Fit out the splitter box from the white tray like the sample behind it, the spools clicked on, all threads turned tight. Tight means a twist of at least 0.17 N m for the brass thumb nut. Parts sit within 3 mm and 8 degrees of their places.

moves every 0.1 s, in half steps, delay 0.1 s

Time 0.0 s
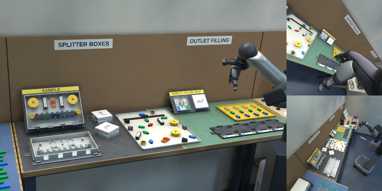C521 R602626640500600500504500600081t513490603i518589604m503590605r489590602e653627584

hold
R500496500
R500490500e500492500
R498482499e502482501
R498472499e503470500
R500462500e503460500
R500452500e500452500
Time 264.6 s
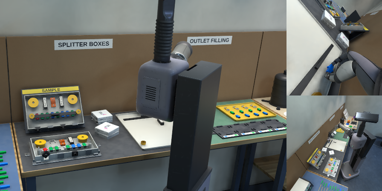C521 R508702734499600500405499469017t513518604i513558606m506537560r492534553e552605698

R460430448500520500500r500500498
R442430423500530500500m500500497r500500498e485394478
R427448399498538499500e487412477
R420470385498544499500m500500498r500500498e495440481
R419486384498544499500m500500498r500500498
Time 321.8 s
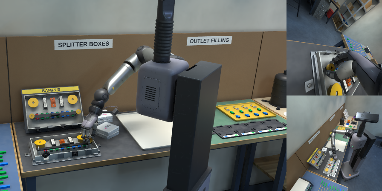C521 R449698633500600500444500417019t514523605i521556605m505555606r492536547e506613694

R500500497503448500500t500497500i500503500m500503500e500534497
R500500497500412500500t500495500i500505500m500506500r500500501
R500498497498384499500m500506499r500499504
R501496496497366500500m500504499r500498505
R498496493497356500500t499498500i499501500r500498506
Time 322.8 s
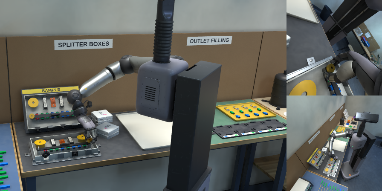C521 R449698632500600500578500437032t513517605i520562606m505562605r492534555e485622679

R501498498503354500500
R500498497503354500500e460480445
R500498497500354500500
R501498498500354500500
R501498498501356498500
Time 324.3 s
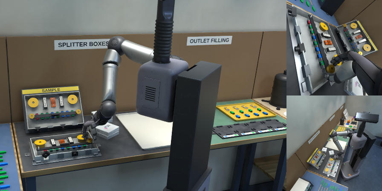C521 R449698632500600500411500546032t513517605i520562606m505562605r492533555e477594668

R504498498500354500500
R504498498500354500500e557484561
R503500500500354500500
R502500501500358500500t500504500i500495500m500496500
R501500506502378501500t500505500i500494500
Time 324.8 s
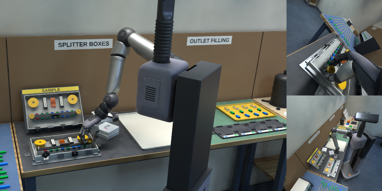C521 R449698631500600499417500444032t513517605i520562606m505562605r492533555e488591680

R500500510502406501500t500505500i500494500m500495500
R499500507502444501500t500499500i500494500m500495500
Rt500498500i500494500m500496500
R498500499500492500500i500499500m500495500
Rt500505499i500497498m500499499
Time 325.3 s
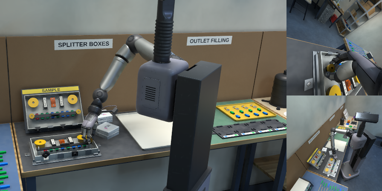C521 R449698632500600500458500409023t513520605i520555606m505556605r492533555e494599687

Rt501511498i499495498m500497499r500501498
Rt501515496i499492497m500495497r500500497
Rt501513497i499491498
R500498497500514500500m500494498r500500498
R500498497500536500500r500500498
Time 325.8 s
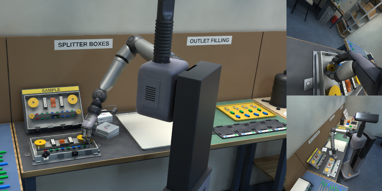C521 R449698633500600500458500409019t513524604i520555605m506555605r492534552e494599687

R499498494500568500500r500500498
R499498494498602499500m499494498r500500498e449440439
R500498497500628500500
R500500500503640500500t503514496i499494498m499495498r500501498e437472424
R500500503503644500500
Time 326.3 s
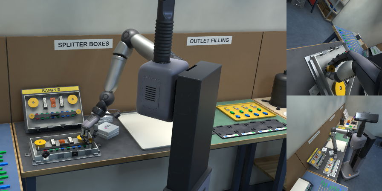C521 R449698632500600498412499452018t511522604i520552605m505554605r492534550e484589676

R500500503503646500500
R502500501503646500500t505515496m500496499r500501498
R501500498501646498500
R501500498501646498500e463558463
R502500497501646498500
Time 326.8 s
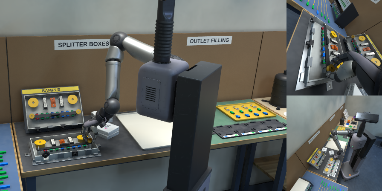C521 R449698632500600499416500554018t512523604i521552605m505554605r492535547e474596665

R501500496500646500500
R501500496500644500500
R501500496500644500500
R501500496498644499500
R500500497498644499500
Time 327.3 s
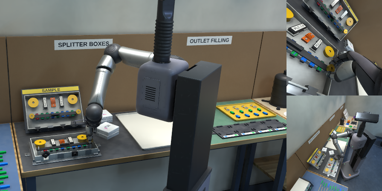C521 R449698632499600500507500600018t512523604i521553605m505554605r492536547e471609661

R500500497498644499500
R500500497500644500500t503513496i498492497m500495498r500501500
R500500497500644500500e522544530
R501500498500644500500
R500500500500644500500
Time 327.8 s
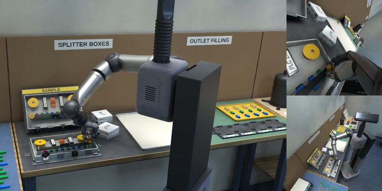C521 R449698632500600500591500542018t513524604i521554605m505555605r492536547e474619666

R500498500500644500500
R500498500500644500500
R500500500500644500500
R500500500500644500500
R501500498500644500500
